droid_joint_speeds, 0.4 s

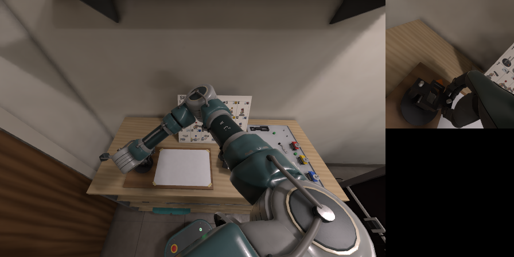R joints 82 14 -114 101 45 -89 130, 504 18 105, 2 0 -100, 85 -52 1, 18, tips 15 31 124, 24 63 125, 6 64 125, -10 43 56, -22 42 51. Torso joints 785. Base. Head -29 50. Camera 122 -39 702, 56 -31 -77, -49 -87 0

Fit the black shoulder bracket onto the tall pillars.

[-0.01, -0.01, 0.00, -0.02, -0.01, 0.01, 0.00, 0.97, -0.008, -0.058, 0.028, 0.006, 0.030, 0.013, 0.001, 0.030, 0.016, 0.000, 0.000, 0.000, 0.000, 0.000, 0.000, 0.000, 0.000, 0.000, 0.000, 0.00, 0.00]
